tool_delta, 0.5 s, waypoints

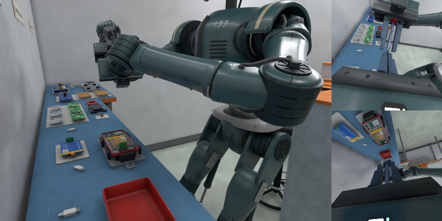R -155 75 679, 25 65 -71, 95 -1 32, 22. L -145 86 650, -30 36 88, 95 0 32, 2. Base. Camera 290, -1 28 96, 100 2 0

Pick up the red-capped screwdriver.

R500499500500500500478 L500500500500500500499 B500500500
